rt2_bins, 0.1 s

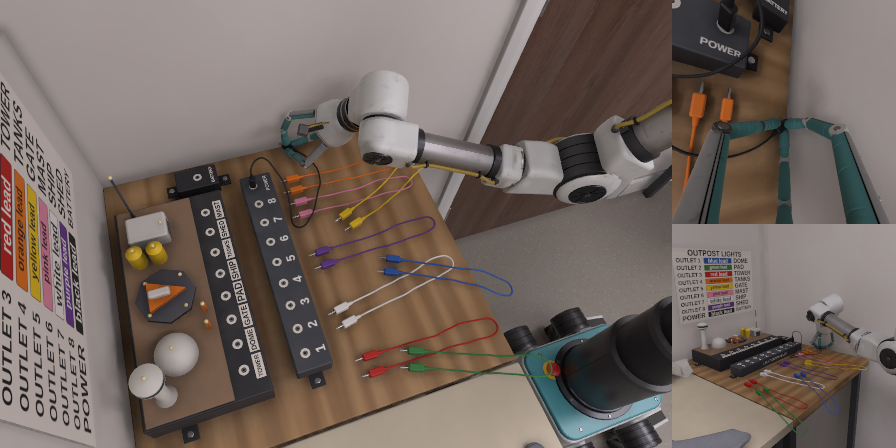R 600 -597 16, 42 -47 -78, -39 -87 31, 8, tips 0 -12 199, 7 4 199, -9 6 199. Base. Camera 756 39 802, -20 -47 -86, -95 32 5

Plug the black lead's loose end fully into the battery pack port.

0 128 128 131 128 128 128 255 128 128 128 128 128 128 128 128 128 128 128 128
